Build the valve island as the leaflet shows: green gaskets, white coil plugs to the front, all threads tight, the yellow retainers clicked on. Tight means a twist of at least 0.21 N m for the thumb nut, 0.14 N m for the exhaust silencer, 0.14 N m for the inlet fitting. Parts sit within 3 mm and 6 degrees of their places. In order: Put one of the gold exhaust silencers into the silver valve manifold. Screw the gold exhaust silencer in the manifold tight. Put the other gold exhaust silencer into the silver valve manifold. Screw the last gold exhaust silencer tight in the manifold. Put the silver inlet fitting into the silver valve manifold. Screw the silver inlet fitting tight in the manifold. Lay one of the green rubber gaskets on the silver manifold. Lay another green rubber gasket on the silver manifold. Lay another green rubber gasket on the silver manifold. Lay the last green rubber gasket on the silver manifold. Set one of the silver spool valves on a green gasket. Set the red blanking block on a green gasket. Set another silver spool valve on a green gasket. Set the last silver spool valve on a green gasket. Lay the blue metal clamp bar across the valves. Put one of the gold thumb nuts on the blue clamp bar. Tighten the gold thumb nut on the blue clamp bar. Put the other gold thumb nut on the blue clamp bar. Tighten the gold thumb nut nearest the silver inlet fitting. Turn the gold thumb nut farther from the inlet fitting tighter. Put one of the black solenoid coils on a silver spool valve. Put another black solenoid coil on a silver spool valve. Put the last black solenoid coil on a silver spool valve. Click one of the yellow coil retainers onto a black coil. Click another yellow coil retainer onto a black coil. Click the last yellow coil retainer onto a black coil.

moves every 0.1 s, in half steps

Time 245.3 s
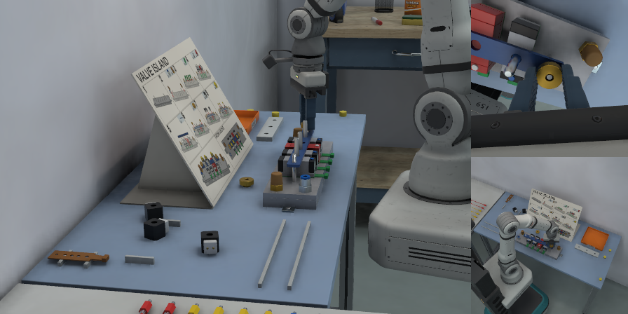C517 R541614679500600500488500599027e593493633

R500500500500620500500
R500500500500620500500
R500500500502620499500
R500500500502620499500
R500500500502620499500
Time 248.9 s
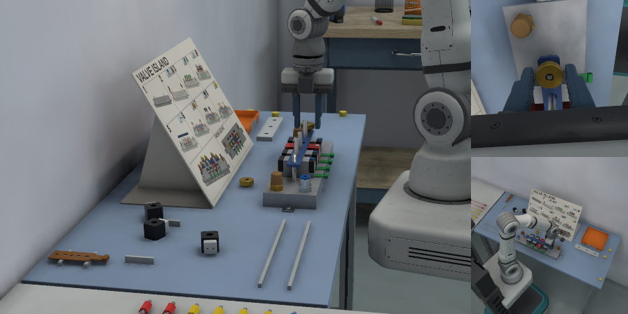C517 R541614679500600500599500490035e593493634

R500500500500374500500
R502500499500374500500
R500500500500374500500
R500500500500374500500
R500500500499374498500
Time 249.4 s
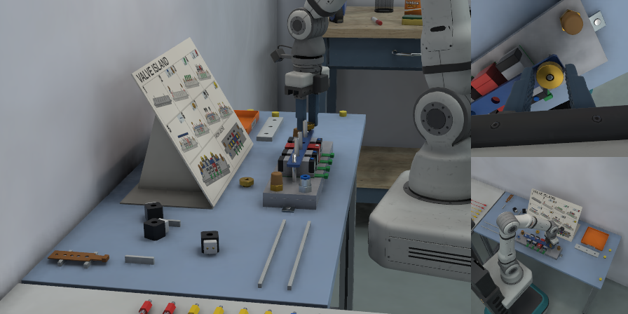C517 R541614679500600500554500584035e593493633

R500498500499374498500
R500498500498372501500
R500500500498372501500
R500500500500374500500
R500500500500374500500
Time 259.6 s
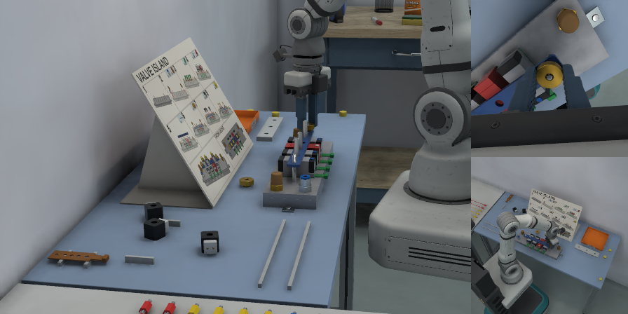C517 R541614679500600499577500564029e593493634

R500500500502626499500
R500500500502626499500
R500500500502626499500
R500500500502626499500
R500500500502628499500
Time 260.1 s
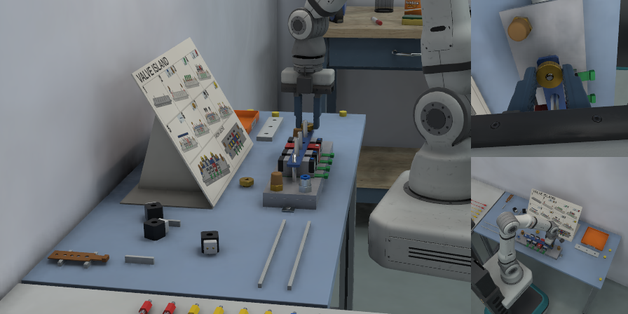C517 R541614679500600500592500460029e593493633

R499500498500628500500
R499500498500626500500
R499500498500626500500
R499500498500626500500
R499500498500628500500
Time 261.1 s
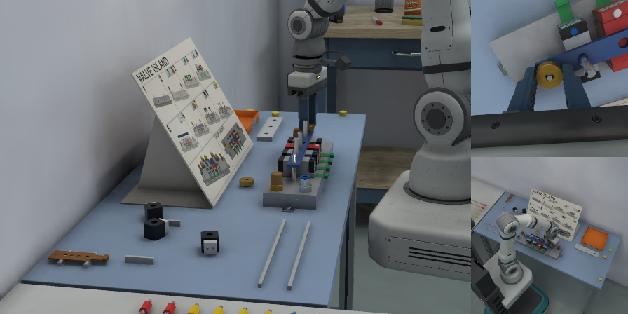C517 R541614679500600500451500413029e593493634

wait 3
R500502500
hold
hold
R500502500500500500510
R500502500500500500506
hold
hold
R500500500500474500500
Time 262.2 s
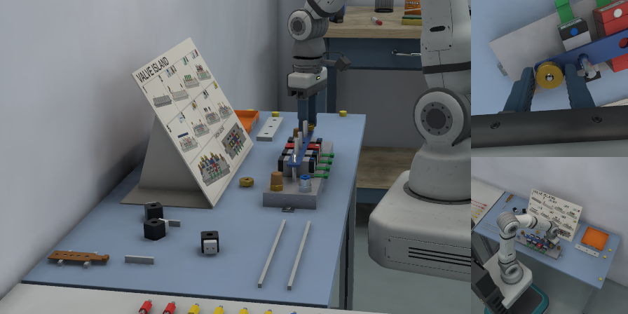C517 R541614679500600500452500413035e592493634

R500500500500426500500
R500500500500390500500
R500500500500376500500
R500500500500374500500
R500500500500372500500
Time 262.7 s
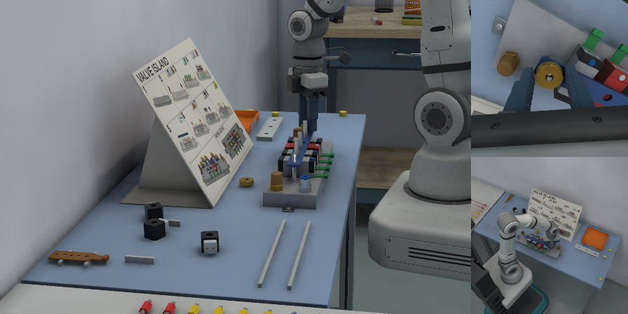C517 R541614679500600500545500411035e592493634

R500498500500374500500
R500498500499374498500
R500500500499374498500
R500500500497372500500
R500500500498374501500
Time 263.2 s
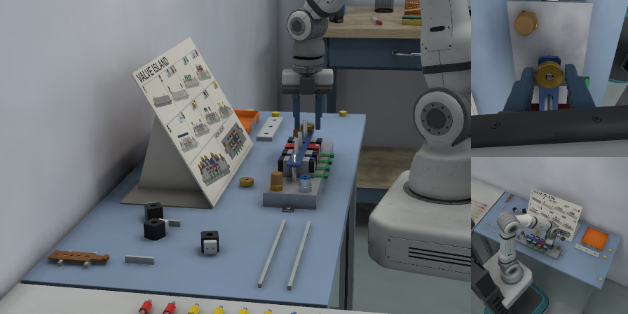C517 R541614679500600500600500501035e592493634

R500500500500374500500
R500500500500374500500
R500500500500374500500
R500500500500374500500
R500500500500372500500
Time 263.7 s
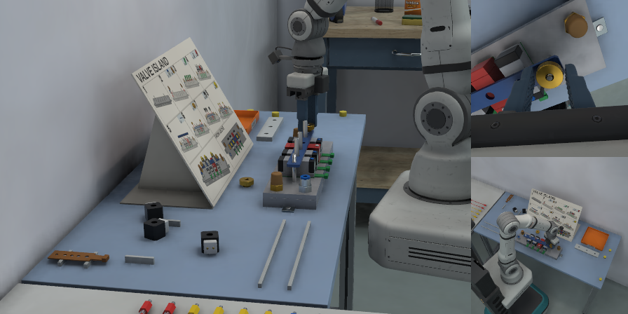C517 R541614679500600500544500590035e592493634

R500500500499372498500
R500500500499374498500
R500500500500374500500
R500498500498374501500
R500498500500374500500
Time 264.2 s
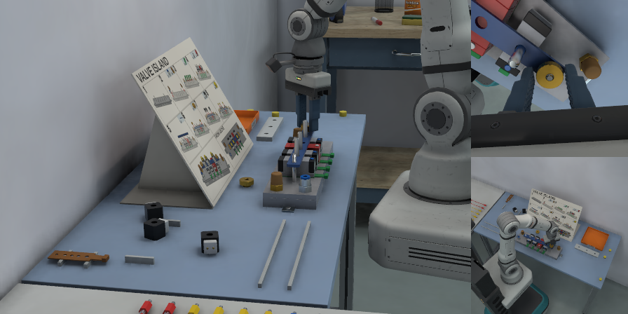C517 R541614679500600500440500580035e592493634

R500500500500374500500
R500500500500374500500
R501500502500374500500
R500500500500374500500
R500500500500372500500
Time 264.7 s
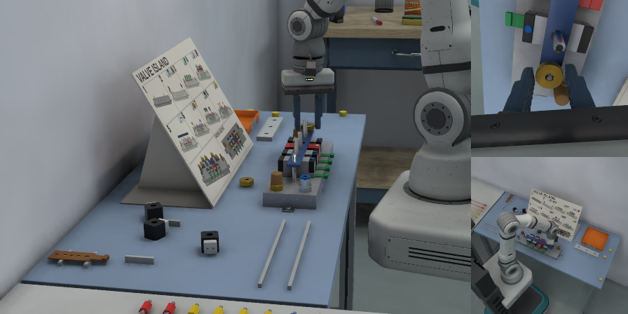C517 R541614679500600500402500482035e592493634

R500500500500400500465
R500500500500448500500
R500500500500484500500
hold
hold
hold
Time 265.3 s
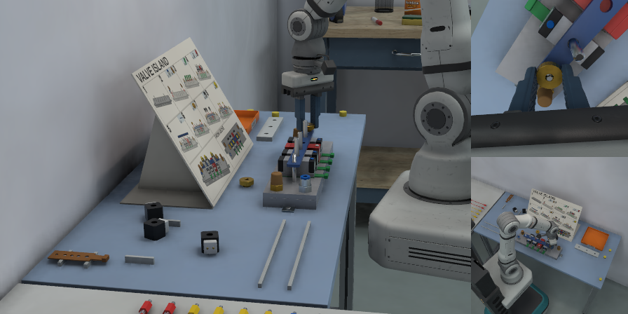C517 R541614679500600501414500449027e592493634

R500498500500526500500
R500500500500572500500
R500500500500610500500
R500500500500624500500
R500500500500624500500
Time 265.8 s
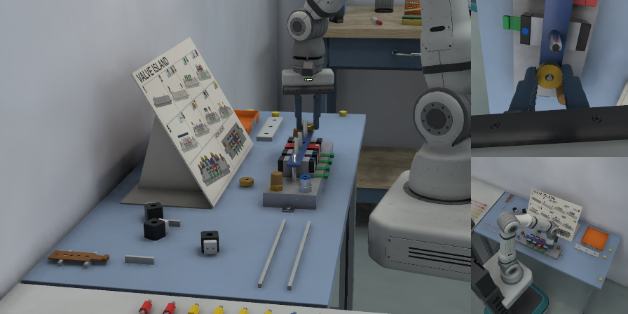C517 R541615679500600500401500511027e592493634

R500500500500624500500
R500500500500624500500
R500500500500624500500
R500500500502624499500
R500500500502624499500
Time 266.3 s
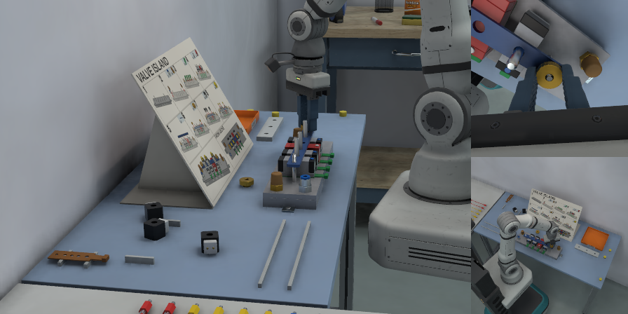C517 R541615679500600500463500593027e592493634

R500500500502624499500
R500500500502624499500
R500500500502626499500
R500500500502626499500
R500500500502624499500
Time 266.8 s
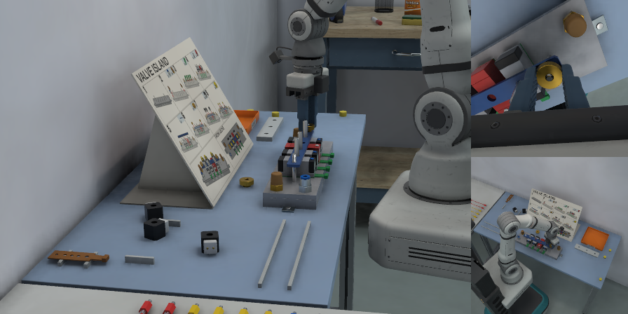C517 R541615679500600500566501575027e592493634

R500500500502624499500
R500500500502624499500
R500500500502624499500
R500500500500624497500
R500500500500624497500
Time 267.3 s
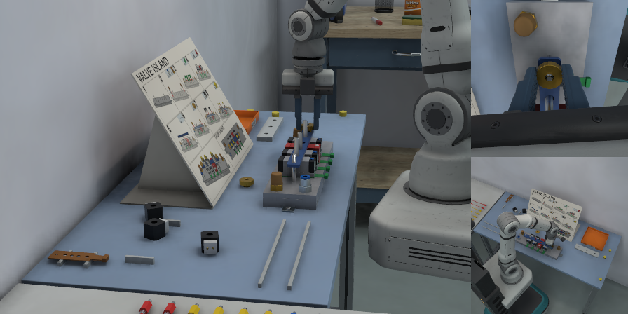C517 R541615679499600500597501477027e592493634

R500500500500624497500
R500500500499624498500
R500500500500624500500
R500500500500626500500
R500500500500616500500
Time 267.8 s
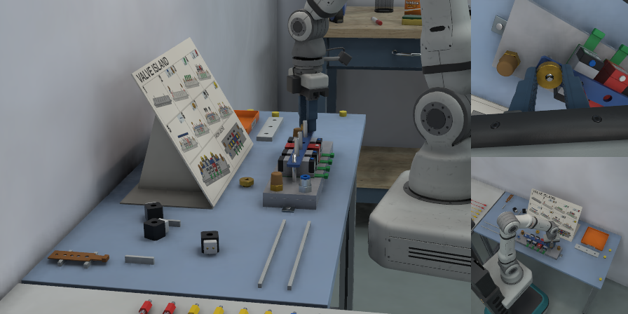C517 R541615679500600500525500403027e592493634

R500500500500598500500
R500500500500578500500
R500500500500560500500
R500500500500540500500
R500500500500520500500
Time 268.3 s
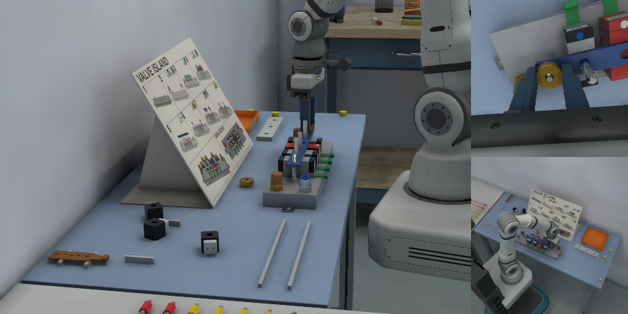C517 R541615679500600500462500408027e592493634

hold
hold
R500500500500500500510
R500500500500500500508
hold
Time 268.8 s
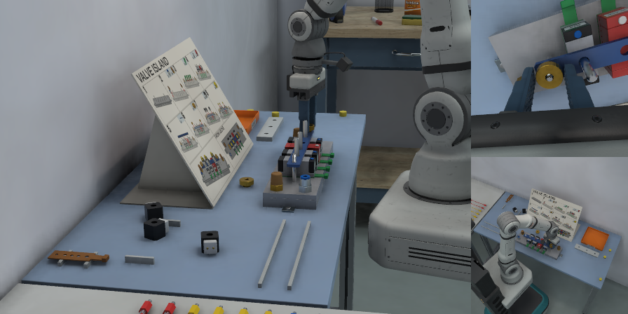C517 R541615679500600500459500409037e592493634

hold
R500494500
R500468500
R499440498500496500509
R493424490500480500500
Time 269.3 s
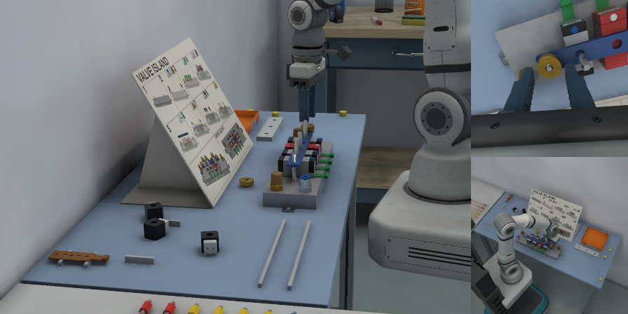C517 R541607678500600500461500408039e596492631

R484426482499462498500
R472448473499442498500
R467472467500428500500
R465490464500422500500
R465494464500420500500
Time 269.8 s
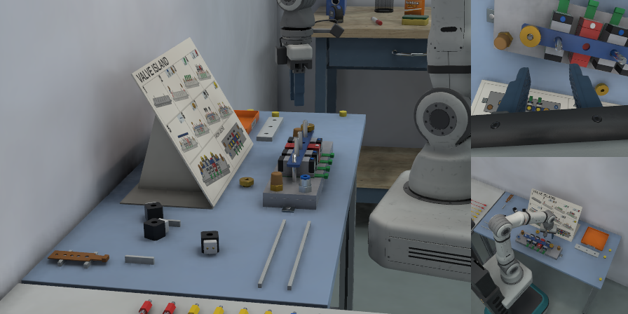C517 R533597671500600501516501401044e600492626

R465500464497420500500
R467502463497420500500
R467504463498422501500
R464504462498422501500
R464506462500420500500
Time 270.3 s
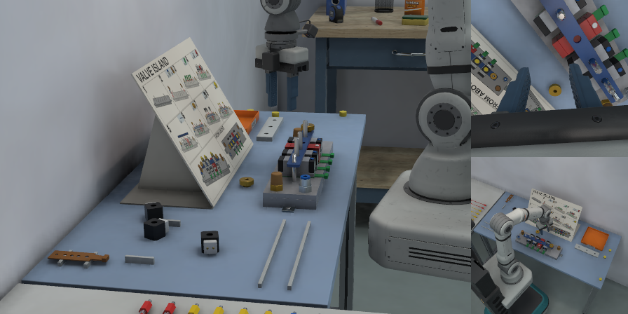C517 R524598661500600500576500435044e597492627

R465508464500420500500
R467512463498420501500
R467514463498422501500
R465518464498422501500
R465520464500420500500
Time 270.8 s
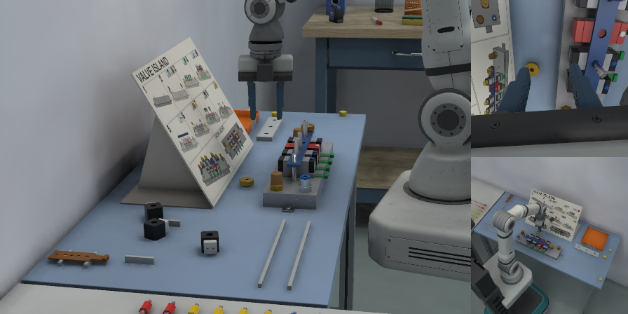C517 R516602652500600500600500500044e591493627

R465528464499420498500
R465534464500420500500
R468546464498424501500
R469556466498428501500
R474570472499440498500
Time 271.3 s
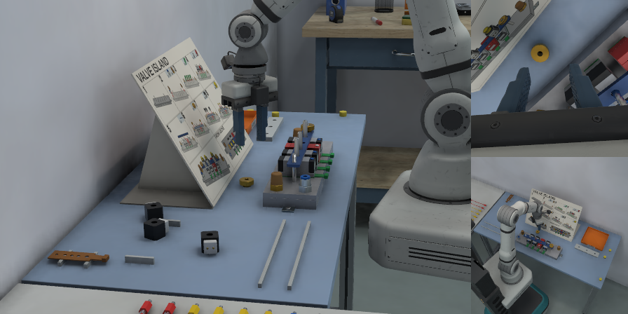C517 R507613643500600500578500562044e579495628

R481574479500456500500
R490566487498474501500
R496552495498488501500
R499530498
hold
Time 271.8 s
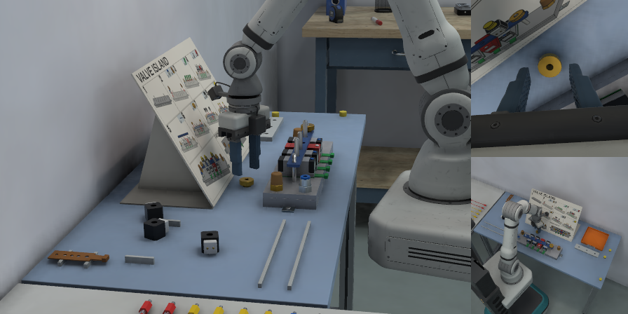C517 R505626641500600500567500574044e567499630

R502500499
hold
hold
R500510500
R500520500
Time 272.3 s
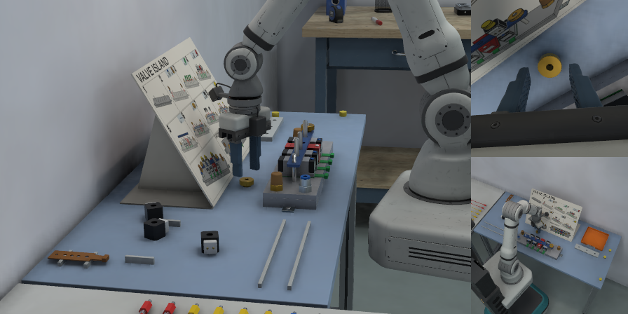C517 R505627641500600500567500574044e567499630

R500526500
R500522500
R503518500
R500514500
R500508500
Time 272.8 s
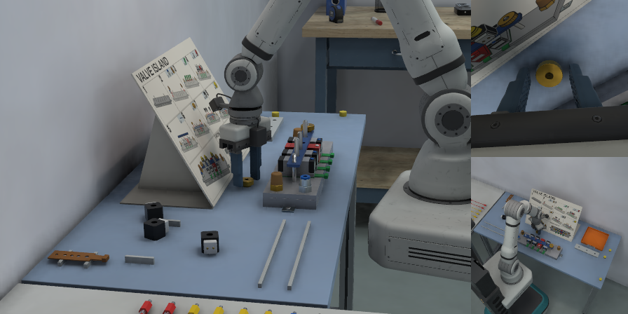C517 R505632641500600500567500574044e563501630

R500504500501500502460
R500502500501500502460
R500500500500500500460
R500500500500500500463
hold
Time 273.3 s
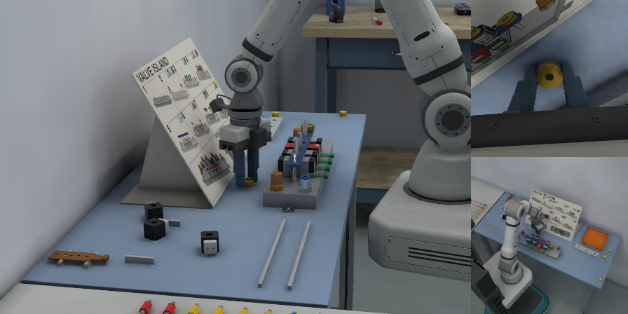C517 R505633641500600500567500574028e562501630

hold
R500496500
R500476500
R500450500500496500500
R505424496500480500500
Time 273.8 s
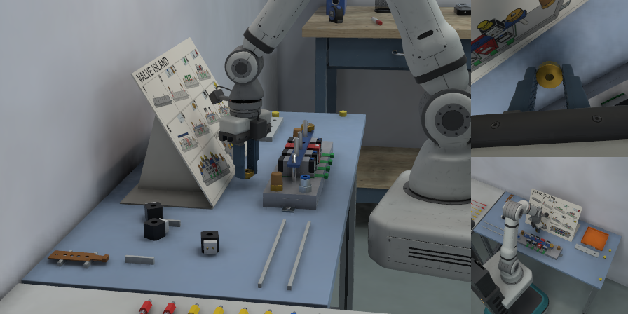C517 R505626641500600500566500576028e566500630

R510414493500460500500
R514422489500440500500
R517438490499426498500
R517456490500418497500
R519466488500418500500
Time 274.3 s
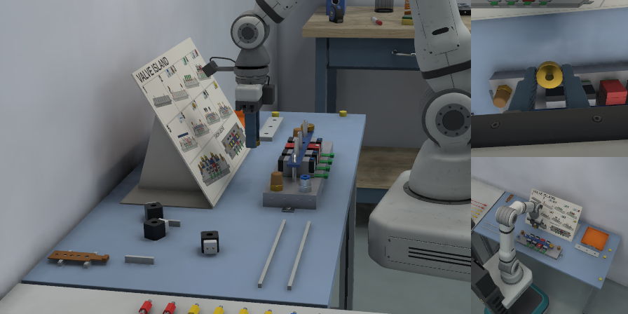C517 R509610638500600500512500599028e581495627

R518474487500418500500
R520478487500418500500
R518482487499416498500
R519484488499418498500
R519486488500418500500
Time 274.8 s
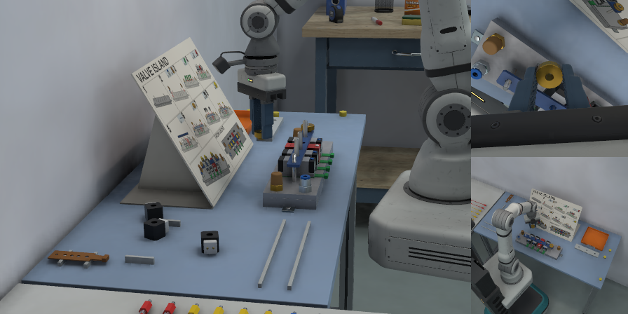C517 R514605635500600500444500583028e589493625

R519488488500418500500
R518490487500418500500
R518492487500418500500
R519492488500418500500
R520492487500418500500
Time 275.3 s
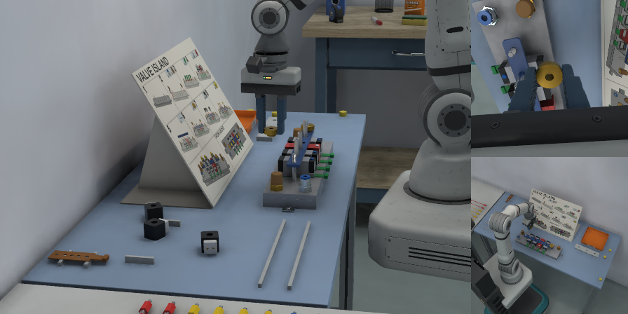C517 R519603632500600500403500525028e595492624

R520496487500416500500
R518496487500416500500
R519496488499418498500
R519498488499418498500
R519498488500418500500
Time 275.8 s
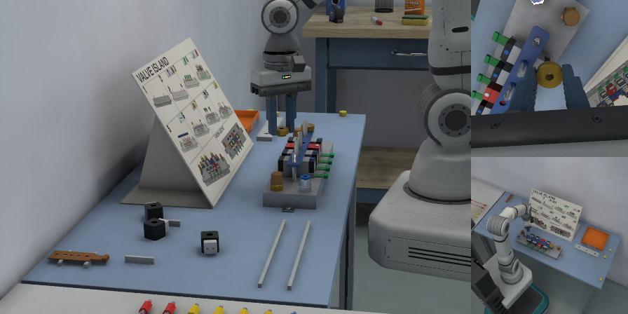C517 R524602629500600500411500454028e600492623

R518498487500418500500
R518500487500420500500
R519502488500424500500
R517504490500432500500
R514506492499442498500
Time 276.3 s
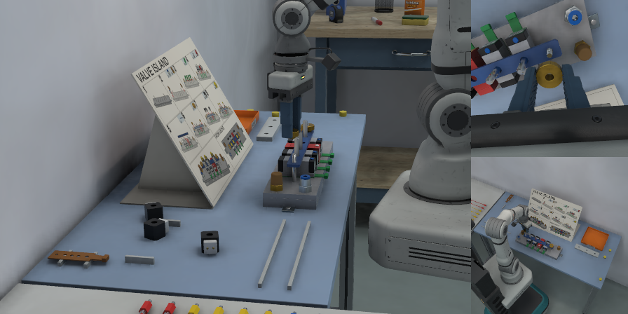C517 R528603625500600501458500409028e605492623

R508514494499456498500
R505520496500470500500
R503516498
R502506499500496500500
hold
hold
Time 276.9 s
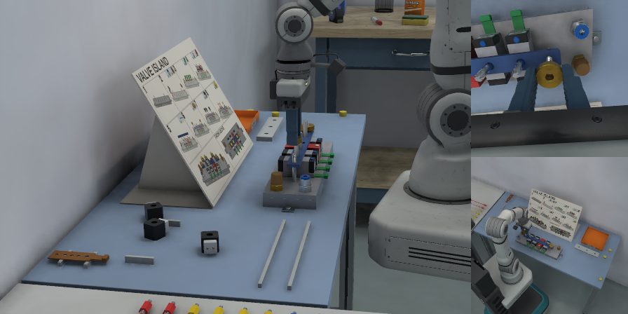C517 R529606625500600500475500403028e603492623

hold
R500508500
R500516500
R500520500498498501500
R500514500
R500510500
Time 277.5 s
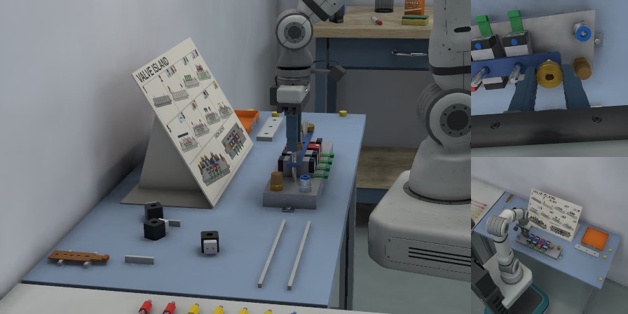C517 R529609625500600500476500403028e601492623

R500508500
R500510500
R500510500
R500512500
R500514500
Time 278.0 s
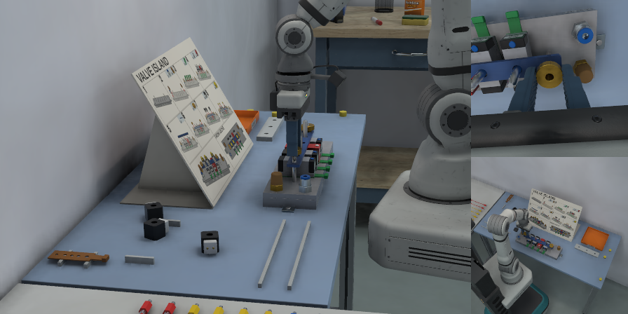C517 R529612625500600500476500403028e599492623

R500512500
R500508500
R500504500
hold
hold
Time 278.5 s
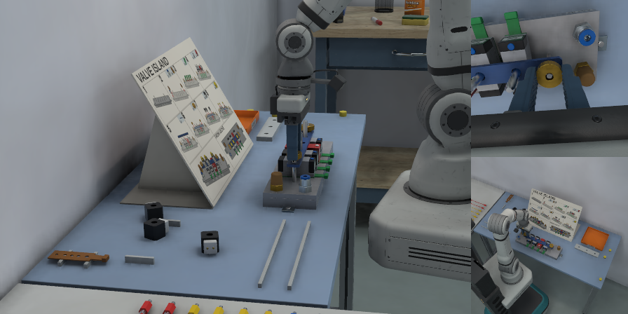C517 R529614625500600500476500403027e597492623

R500502500500548500500
R500502500500594500500
R500502500500618500500
R500502500502620499500
R500502500502622499500
